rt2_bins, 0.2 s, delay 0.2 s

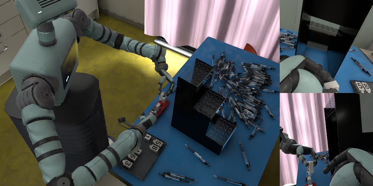R 445 -79 141, -15 85 -51, 89 34 30, 19, tips 12 17 104, 13 62 105, 5 36 62. L 500 47 127, -28 -82 -49, -96 24 15, 9, tips 13 -28 104, 18 -49 105, 3 -49 105. Base. Camera 506 -769 1081, -9 64 -76, 99 13 -1

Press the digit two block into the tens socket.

0 127 127 128 110 137 167 193 128 128 128 128 128 128 128 128 128 127 132 118 134 116 112 255 128 128 128 128 128 128 128 128 128 128 128 128
